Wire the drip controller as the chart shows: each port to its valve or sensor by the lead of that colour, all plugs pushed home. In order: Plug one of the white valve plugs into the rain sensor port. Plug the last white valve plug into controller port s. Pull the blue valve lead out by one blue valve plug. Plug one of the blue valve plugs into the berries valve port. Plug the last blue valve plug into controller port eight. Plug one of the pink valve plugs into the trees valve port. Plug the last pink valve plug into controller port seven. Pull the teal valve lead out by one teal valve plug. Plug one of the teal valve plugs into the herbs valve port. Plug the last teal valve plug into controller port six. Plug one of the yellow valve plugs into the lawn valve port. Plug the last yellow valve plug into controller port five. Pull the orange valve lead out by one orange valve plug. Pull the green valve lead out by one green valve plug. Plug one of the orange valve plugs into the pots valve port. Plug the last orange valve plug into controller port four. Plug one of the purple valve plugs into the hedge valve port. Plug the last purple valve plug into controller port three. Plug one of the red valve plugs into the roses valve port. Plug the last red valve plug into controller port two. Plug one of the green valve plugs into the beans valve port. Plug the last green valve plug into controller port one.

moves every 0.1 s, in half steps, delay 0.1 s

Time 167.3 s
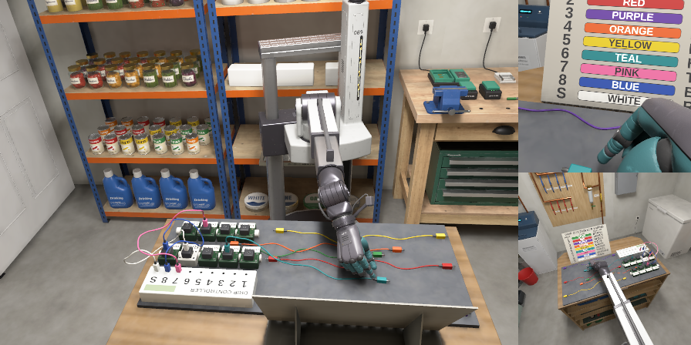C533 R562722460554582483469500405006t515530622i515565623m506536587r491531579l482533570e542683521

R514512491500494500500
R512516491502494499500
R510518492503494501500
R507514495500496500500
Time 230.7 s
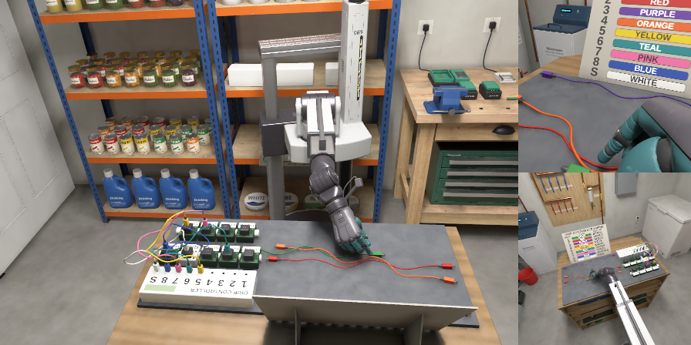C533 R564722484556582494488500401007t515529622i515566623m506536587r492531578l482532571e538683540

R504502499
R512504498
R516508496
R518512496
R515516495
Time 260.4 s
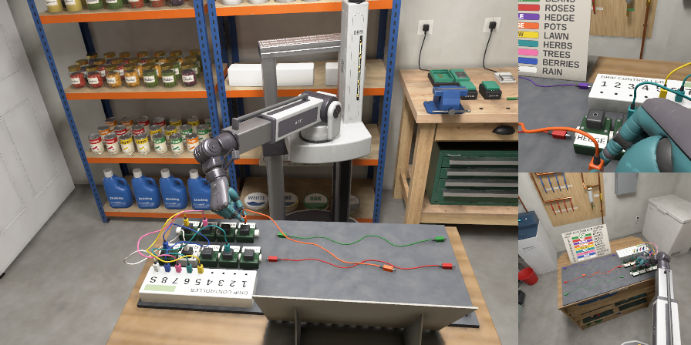C533 R473707510558581492473510404000t517540621i516561622m507532570r492529564l483531557e464669560

R500502500496500501500
R501504502487500505500
R499504504481500505500
R499506504479500506500
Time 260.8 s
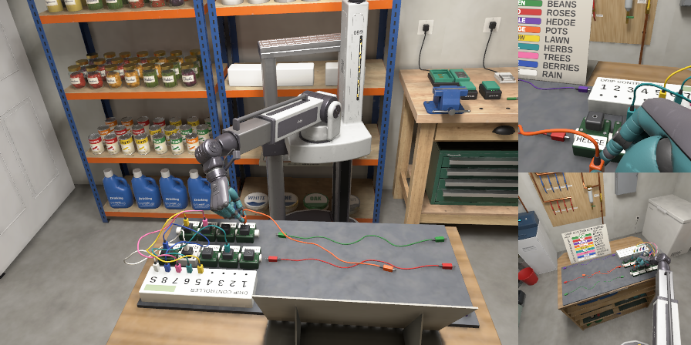C533 R473708510557581487473503404000t516540621i516561622m507532570r492529564l483531557e465670562

R499506503484500504500
hold
R499500498498502501500
hold
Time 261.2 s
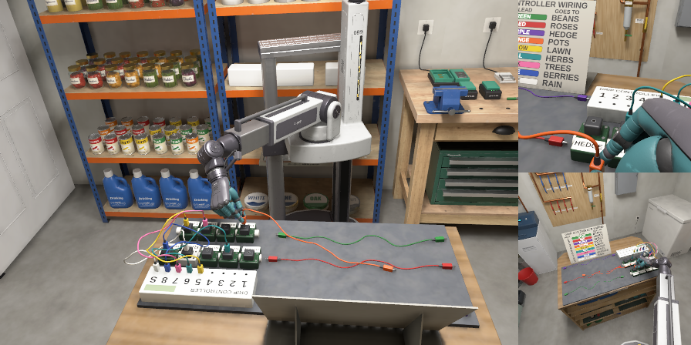C533 R473708510555581480473494404000t516540621i516561622m507532570r492529564l483531557e466674567

R502500499
hold
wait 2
R501502497
R501502497501500497500
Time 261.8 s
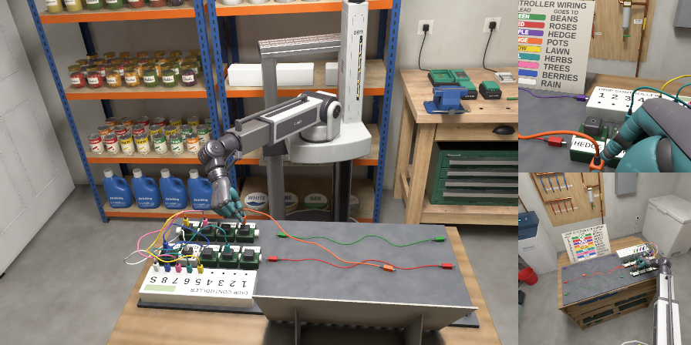C533 R473708510555581479473494404000t516540621i516561622m507532570r492529564l483531557e466674567

R501504497
R501506497
R501508497
R499508498
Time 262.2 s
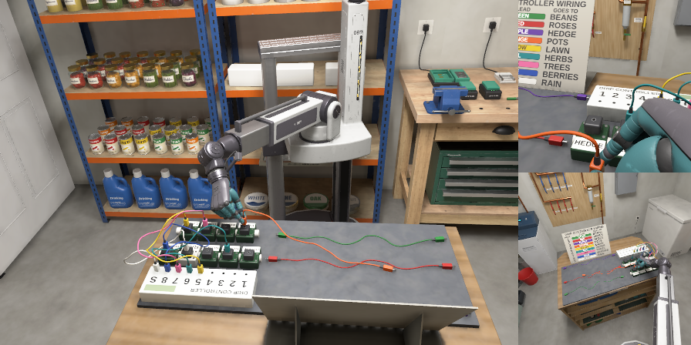C533 R473709510556580479472494404000t516540621i516561622m507532570r492529564l483531557e466675567

R499508498
R502508499
R502510499
R502510499
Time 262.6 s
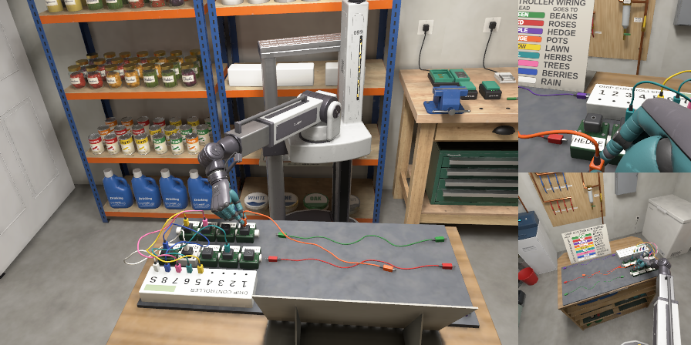C533 R473710510556580479472494404000t516540621i516561622m507532570r492529564l483531557e466676567

hold
R501508497500498500500
hold
hold
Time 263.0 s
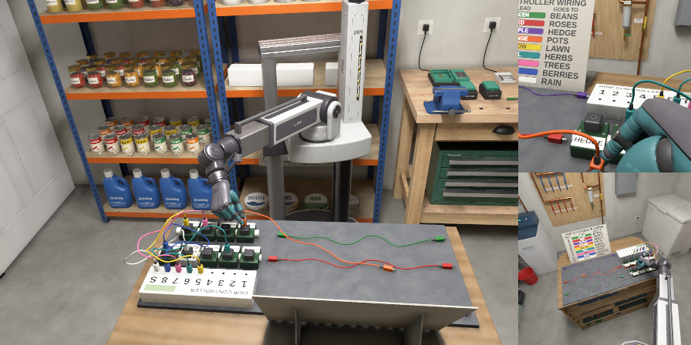C533 R473711510556580479473494404000t516540621i516561622m507532570r492529564l483531557e466676567

R504508499
R504512499
R504514499
R503514497t503531482
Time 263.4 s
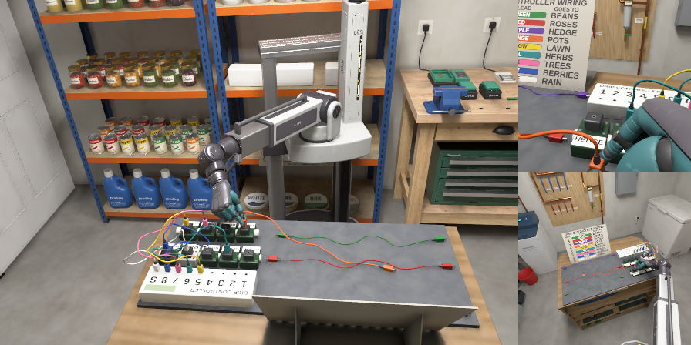C533 R473711510556580479473494404000t516540621i516562622m507532570r492529564l483531557e466677567

R503516497
R504516499
R504518499
R504514499
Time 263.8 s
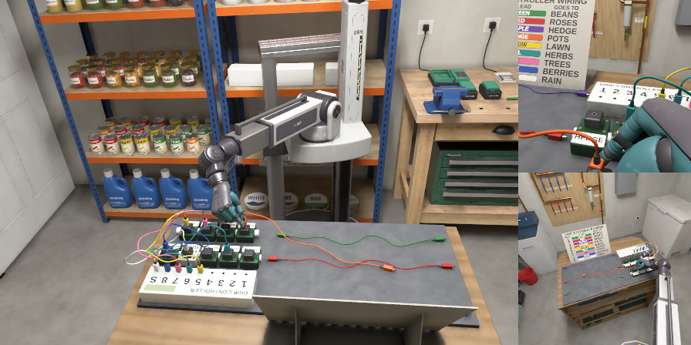C533 R473712510556580479473494404000t516541621i516562622m507532570r492529564l483531557e466678567

R504516499
hold
R506518498t504531481i507465484
hold
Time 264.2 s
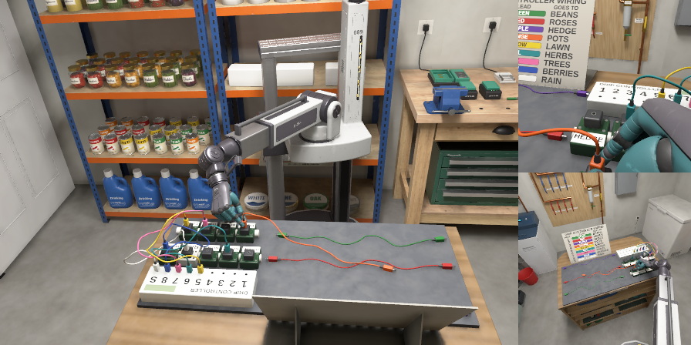C533 R473713510556580479473493404000t517541621i516562622m507532570r492529564l483531557e466678567

R506512498
R505508496
R503506497
hold
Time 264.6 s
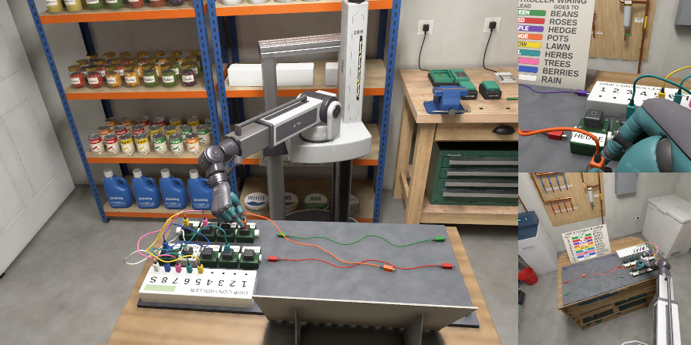C533 R473713511556580479473494404000t517541620i516562622m507532570r492529564l483531557e466678567

hold
R504504499t501517492i503481494r500500499
R502502499t501500500i500499500r500500499l499500500
R501502497t500499500i500501500r499500500l499500500
Rr499500500l501500500
Rt500500499r500500501l501500500
R501500496t500499500i500501500r501500500
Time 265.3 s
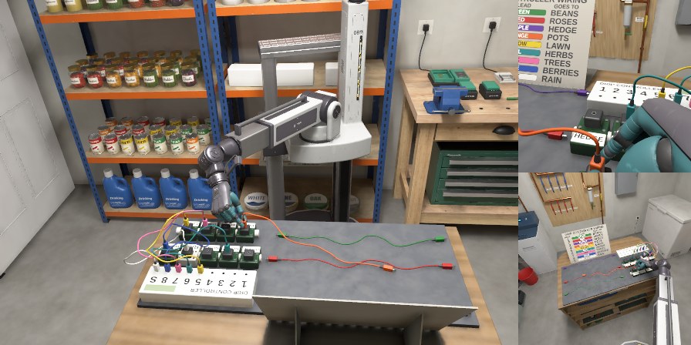C533 R473713510556580479473494404000t517539621i516565623m507532570r492529564l482531556e466678567

R500500494t500495500i500504500m500500501r500500501l500500501
Rt499490500i499506500m500500503r500500505l500499505
R501502496t498489500i499504500m500502511r499501510l500500509
Rt498493501i499500500m500501508l501500508
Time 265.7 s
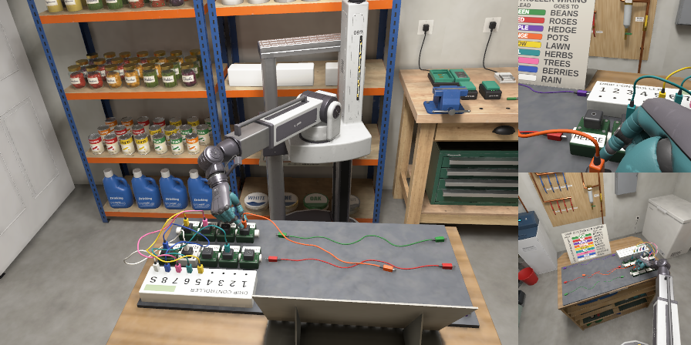C533 R473713510556580479473494404003t517532621i515569623m507532572r492529567l482530559e466678566

R501500497t499498501i500498500m500501508r499501506l500501508
Ri500497500m499501506r500501503l500501505
Rr500501503l499502504
R498492501t500502500i500501500m499503506r500501503l500502504
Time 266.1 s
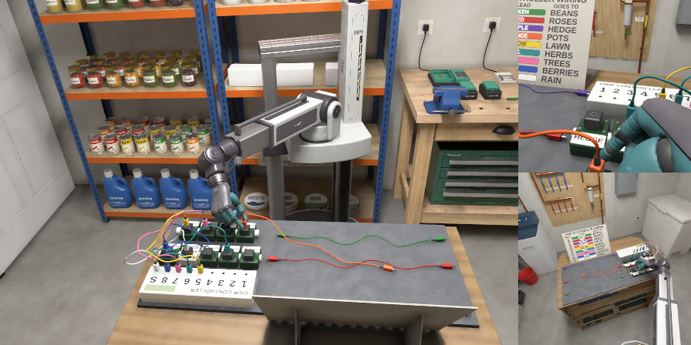C533 R473713510556580479473494404007t515528622i515567623m507534582r492531576l482531568e466678566

R492476503i500499500
R484450504t501514496i502487498m500501500r500500498l501500500
R475422507t499500500i500499500m500501501r499500500l500500501
R477400508t500505499i500496499r500500499l501500500
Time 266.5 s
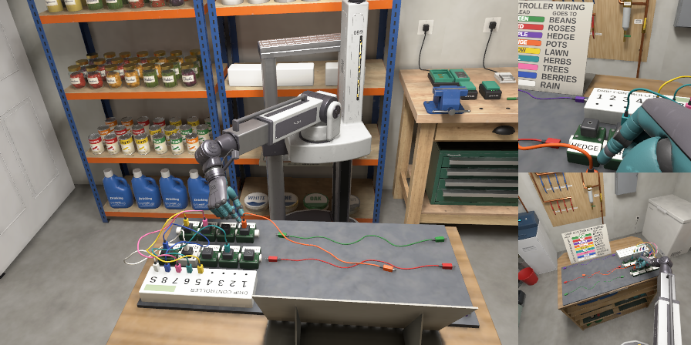C533 R470705511556580479473494404000t516535620i516561622m506536586r492531578l482532570e464673567

R492392503500502500500t499493502i499506501r500500501l500500501
R518398491t500496501
R549412478502502499500
R578432468502502499500
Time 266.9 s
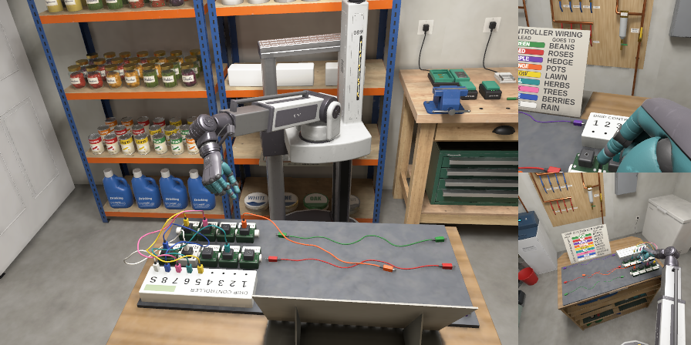C533 R470683511555580479472494404005t515531622i515565623m506537587r492531578l482532570e463655567

R595454462502504499500
R602472459
R604486458502504499500
R606494458
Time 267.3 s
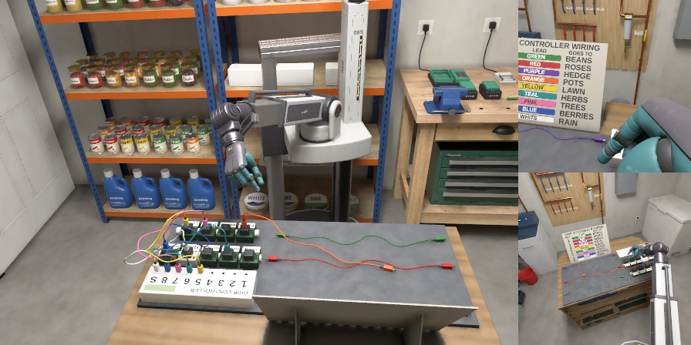C533 R490674503555581479470496405006t515530622i515566623m506537587r492531579l482532570e479645561

R606498458500504500500
R606502458
R606506458502502499500
R605512456502502499500
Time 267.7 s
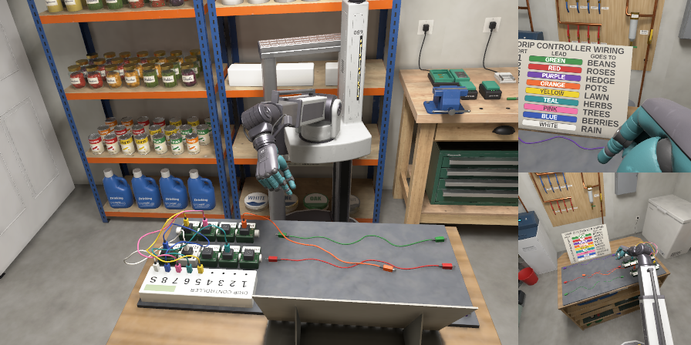C533 R513674495554581478467496406006t515530622i515566623m506537587r492531579l482532570e499645555

R603518456501504497500
R600528460499504498500
R598538460500504500500
R594548460
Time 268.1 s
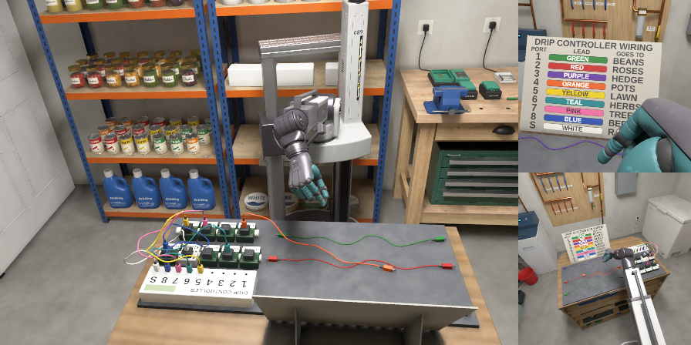C533 R535679486554581478465498406006t515530622i515566623m506537587r492531579l482532570e518648548

R588558462502504499500
R581570465502504499500
R574580469502504499500
R564586471
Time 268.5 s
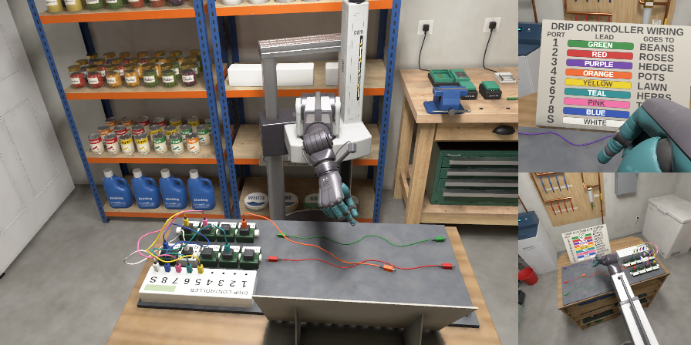C533 R553692478553582478463499407006t515530622i515566623m506537587r492531579l482532570e535657542

R554592474500504500500
R549594476500504500500
R542590481503504501500
R533576484
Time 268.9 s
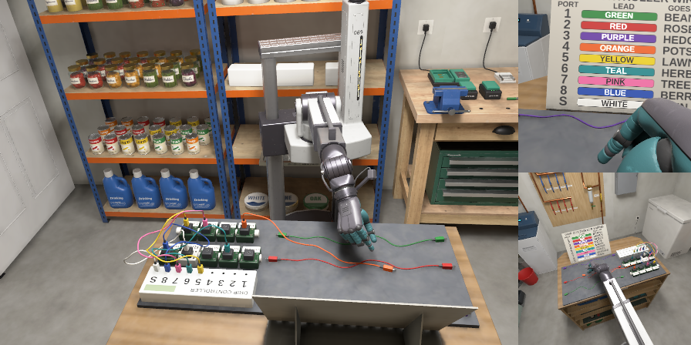C533 R565711473553582477461499408006t515530622i515566623m506537587r492531579l482532570e546673537

R524556489
R512532493500502500500
R505514496
hold
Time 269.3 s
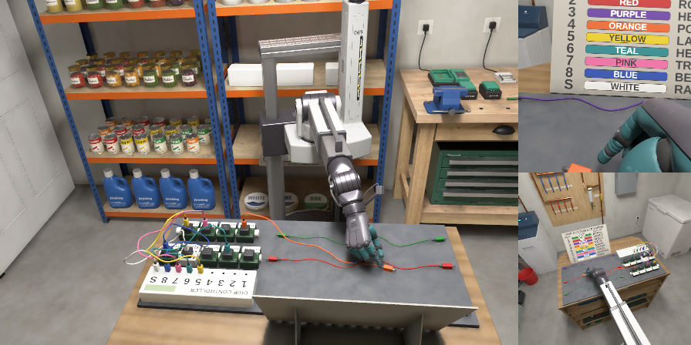C533 R570722472552582477459500409006t515530622i515566623m506537587r492531579l482532570e551683535

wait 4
R496500499
hold
hold
R500500500
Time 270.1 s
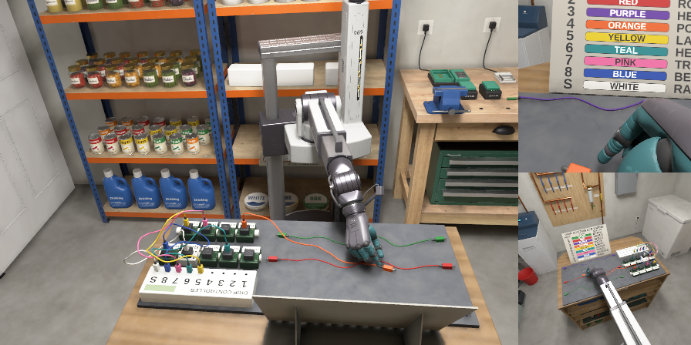C533 R569722472552582477459500409006t515530622i515566623m506537587r492531579l482532570e551683535

hold
R501500497
R506504494
R512506491
R514510491
R514514491
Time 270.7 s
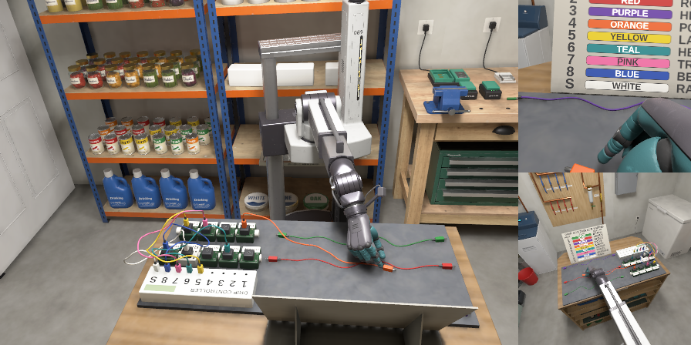C533 R571722471552582477459500409006t515530622i515566623m506537587r492531579l482532570e552684534

R511518490
R508516493
R505512496502498499500
R501508497
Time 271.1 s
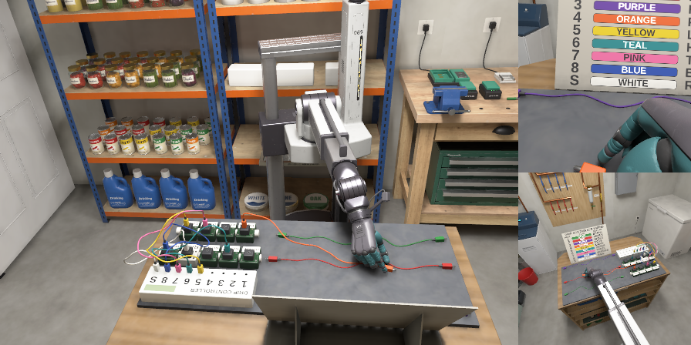C533 R573725469552582477459500409006t515530622i515566623m506537587r492531579l482532570e555686532

R499504498
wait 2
Rt499501501i500498500
Rt500504500i501495499
Rt500505500
